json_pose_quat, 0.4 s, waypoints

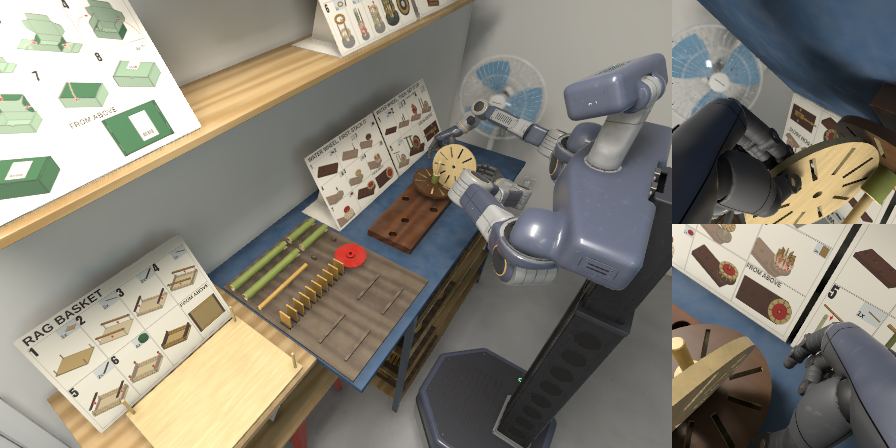R 543 -437 128, -10 36 -93, 96 26 0, 47, tips 15 4 125, 15 89 126, 6 44 74, -10 40 66, -22 39 60. L 391 -380 139, 99 -10 -2, 10 91 40, 1, tips 15 -37 124, 21 -54 126, 4 -53 125, -12 -50 121, -28 -48 109. Base. Camera 54 860 990, 46 -58 -67, -79 -61 -2
{"right": {"position": [0.543, -0.437, 0.128], "rotation": [0.154, -0.596, -0.780, -0.115], "gripper": 0.047, "thumb": [0.015, 0.004, 0.125], "index": [0.015, 0.089, 0.126], "middle": [0.006, 0.044, 0.074], "ring": [-0.010, 0.040, 0.066], "little": [-0.022, 0.039, 0.060]}, "left": {"position": [0.391, -0.380, 0.139], "rotation": [0.692, 0.183, 0.690, 0.110], "gripper": 0.001, "thumb": [0.015, -0.037, 0.124], "index": [0.021, -0.054, 0.126], "middle": [0.004, -0.053, 0.125], "ring": [-0.012, -0.050, 0.121], "little": [-0.028, -0.048, 0.109]}, "base": [0.000, 0.000, 0.000]}

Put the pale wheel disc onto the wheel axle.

{"right": {"position": [0.523, -0.482, 0.151], "rotation": [0.124, -0.513, -0.844, -0.093], "gripper": 0.023, "thumb": [0.015, 0.021, 0.125], "index": [0.015, 0.071, 0.126], "middle": [0.006, 0.044, 0.075], "ring": [-0.010, 0.041, 0.066], "little": [-0.021, 0.039, 0.060]}, "left": {"position": [0.390, -0.382, 0.142], "gripper": 0.000, "thumb": [0.017, -0.081, 0.097], "index": [0.018, -0.020, 0.106], "middle": [0.004, -0.046, 0.122], "ring": [-0.011, -0.044, 0.118], "little": [-0.027, -0.047, 0.108]}}
